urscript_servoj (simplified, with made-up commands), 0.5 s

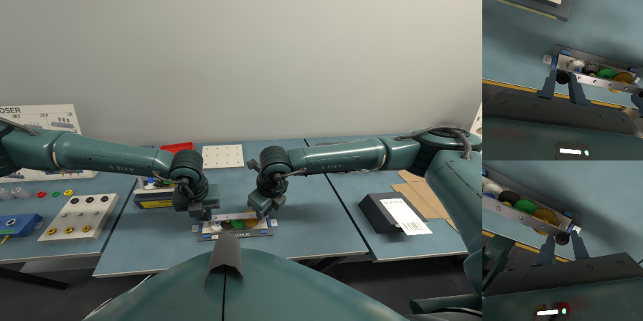R joints 81 35 -98 120 -104 82 -132, 348 -95 86, 0 0 -100, 63 -78 0, 32. L joints 92 31 -110 120 -98 73 -89, 347 90 88, 0 0 -100, 2 -100 0, 24. Torso joints 430. Base. Camera 111 -6 542, 71 -5 -70, -7 -100 0
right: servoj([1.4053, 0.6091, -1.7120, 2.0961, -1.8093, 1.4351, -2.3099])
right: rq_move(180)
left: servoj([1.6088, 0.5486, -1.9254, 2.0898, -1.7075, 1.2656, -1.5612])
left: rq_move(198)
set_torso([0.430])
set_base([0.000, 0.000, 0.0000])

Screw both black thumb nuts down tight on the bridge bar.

right: servoj([1.4089, 0.6077, -1.7193, 2.0917, -1.8073, 1.4285, -2.4284])
right: rq_move(255)
left: servoj([1.6454, 0.5334, -1.9724, 2.0853, -1.6942, 1.2236, -2.6520])
left: rq_move(255)
set_torso([0.431])
set_base([0.000, 0.000, 0.0003])
